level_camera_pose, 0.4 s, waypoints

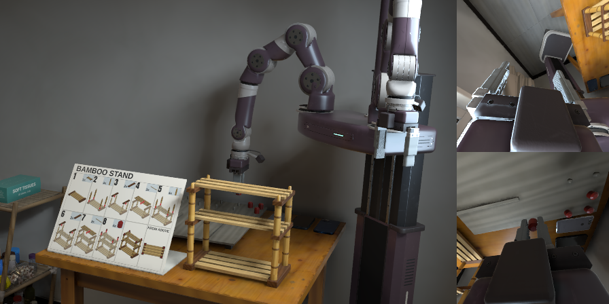R 62 548 2062, 0 100 1, 33 -1 94, 20. L 432 269 1395, 0 100 -1, -45 1 89, 94. Base. Camera 695, 1 19 98, 100 -5 0
R516637765500600501533499594020 L608567599500600499455501589094 B500500500

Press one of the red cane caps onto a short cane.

R507624742500600500489500599001
